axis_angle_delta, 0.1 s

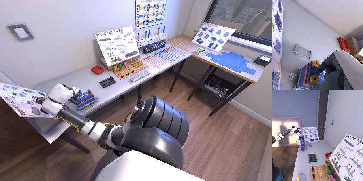R 534 -303 102, 0 -4 -100, 71 -70 3, 8, tips 15 30 125, 15 63 126, 7 45 69, -10 42 62, -21 41 56. Base. Head -69 47. Camera 37 -78 647, 22 -63 -74, -93 -36 3

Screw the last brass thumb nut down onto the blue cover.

position: 0.1 0.0 0.0; gripper: 1.5; thumb: -0.2 -0.4 0.0; index: 0.2 0.4 0.0; middle: 0.0 0.0 -0.1; ring: 0.0 0.0 0.0; little: 0.0 0.0 -0.1
base: 0.0 0.0 0.0
